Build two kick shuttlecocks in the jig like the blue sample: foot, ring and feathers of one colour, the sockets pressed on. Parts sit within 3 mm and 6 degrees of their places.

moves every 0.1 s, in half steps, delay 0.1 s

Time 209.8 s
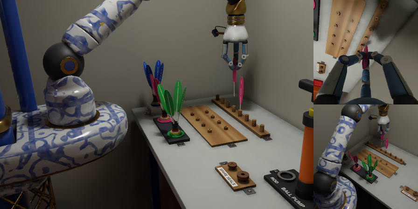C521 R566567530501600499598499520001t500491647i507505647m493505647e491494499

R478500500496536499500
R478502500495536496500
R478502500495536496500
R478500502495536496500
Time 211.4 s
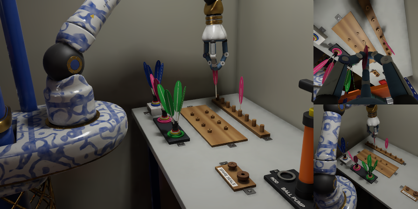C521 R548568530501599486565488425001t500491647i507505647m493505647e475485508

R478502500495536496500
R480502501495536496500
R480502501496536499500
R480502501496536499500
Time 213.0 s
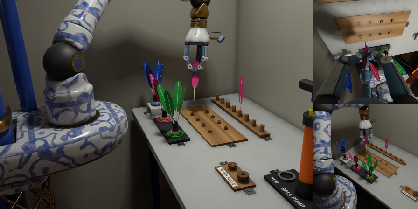C521 R530570531489597479465477409001t500491647i507505647m493505647e464484516

R484500498496526499500
R489502500498518499500
R496500500498510499500
hold
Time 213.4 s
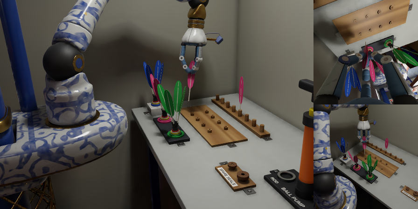C521 R526570531486597479448475418001t500491647i507505647m493505647e463484517

R500500500500500500500
hold
hold
hold
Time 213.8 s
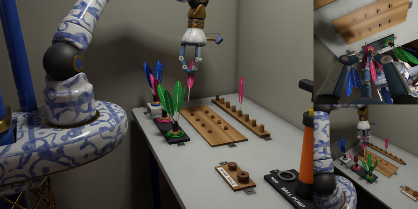C521 R526570531486597479447475419001t500491647i507505647m493505647e462484517

R490498498
R479500494503498499500
R464500488503496499500
R450500485502494501500
R442498484501494503500
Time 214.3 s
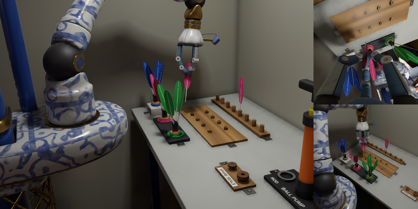C521 R522570530487597480447476418001t500491647i507505647m493505647e459481515

R440498484502494501500
R442500483502494501500
R445504486
R463508490499498502500
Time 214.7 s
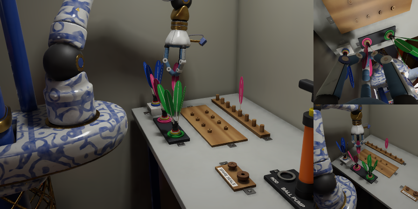C521 R510570526487597481451477416001t500491647i507505647m493505647e450474510

R481512493499498502500
R495510496
hold
hold
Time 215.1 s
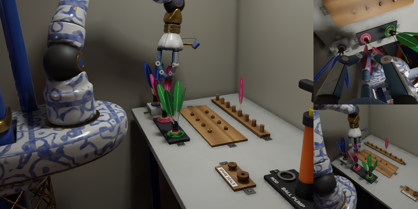C521 R505572524487597481453477415001t500491647i507505647m493505647e448472508

R500500500
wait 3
R498502499
hold
R498504499
R498504499
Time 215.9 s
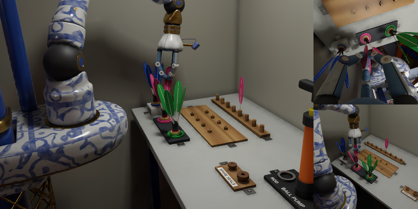C521 R505573524487597481453477415001t500491647i507505647m493505647e448472508

R498504499
R500504500
R501506498
R499510497
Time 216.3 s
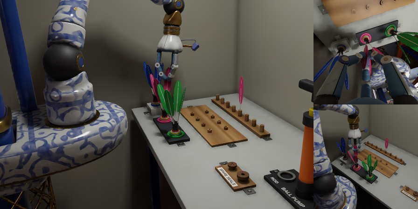C521 R504574524487597481453477415001t500491647i507505647m493505647e448472508

R499512497
R498512499
R500510500497500501500
R500508500
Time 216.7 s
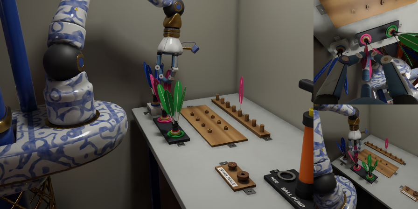C521 R504576524487597481453477415001t500491647i507505647m493505647e448473509

R500506500
R499504497
hold
R500500500
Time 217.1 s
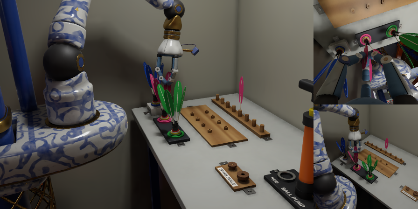C521 R504578524486597480453476415001t500491647i507505647m493505647e449474510

hold
hold
R500496500
R501492503
R502480505
